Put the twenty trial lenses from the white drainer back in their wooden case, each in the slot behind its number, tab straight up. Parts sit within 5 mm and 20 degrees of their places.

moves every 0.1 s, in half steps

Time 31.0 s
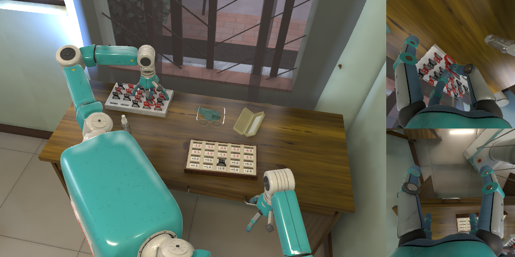C548 R555755382500600500448500586126t500427623i572500623m500572623r428500623e557725314 L452759530500600500482500402000t500507623i575500621m500494623r423500621e380705526

L590492445500498498500r502500501e590508535
L590496445502496498500e595506528
L590504445e601508522
L590514443500498500500e606510515
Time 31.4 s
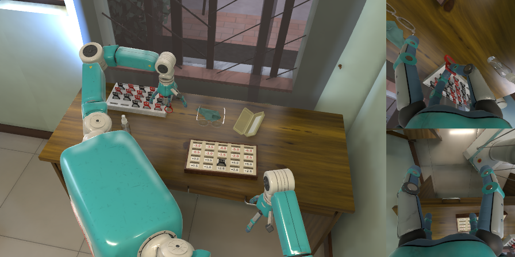C548 R555755382500600500448500586126t500427623i572500623m500572623r428500623e557724314 L473759518500600500484500401000t500507623i575500621m500494623r425500622e401707532

L588516445e604512507
L588518445500498500500
L588518445
L588518445500498498500
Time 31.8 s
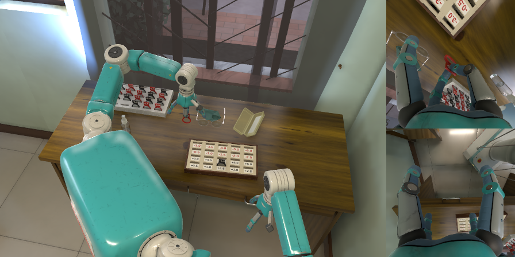C548 R555755382500600500448500586126t500427623i572500623m500572623r428500623e557724314 L492763506500600500486500401000t500507623i575500621m500494623r425500622e425711532

L585512448
L579508449
L566510458500498500500
L554516467
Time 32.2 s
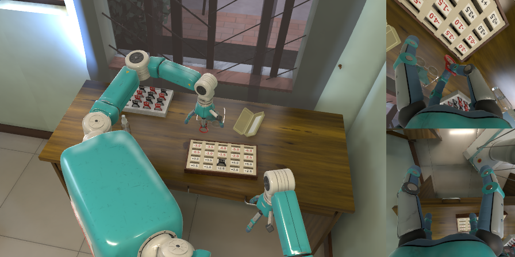C548 R555755382500600500448500586126t500427623i572500623m500572623r428500623e557724314 L508766496500600500486500401000t500507623i575500621m500494623r425500622e444714526

L536524477
L521532485502500498500
L506532492
L500526498
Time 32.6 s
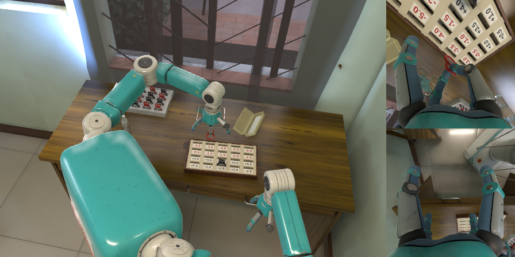C548 R555755382500600500448500586126t500427623i572500623m500572623r428500623e557724314 L515773492500600500487500401000t500507623i575500621m500494623r425500622e450717524

L498514500
L500504498
hold
hold
